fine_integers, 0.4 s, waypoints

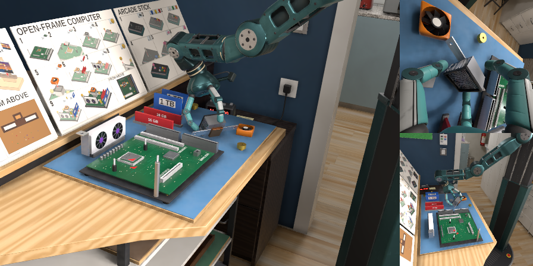R 345 -254 54, -26 55 -79, 61 73 31, 82, tips 0 -49 152, 43 25 152, -43 25 152. Base. Camera 478 946 563, -8 -91 -41, -100 5 7
34529,-25437,5404,-7763,-24984,-6570,8204,0,-4942,15240,4250,2454,15206,-4283,2473,15221,0,0,0

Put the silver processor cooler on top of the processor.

34526,-25451,5422,-7763,-24987,-6568,5626,0,-3447,15248,3042,1734,15212,-3075,1753,15227,-1,0,0
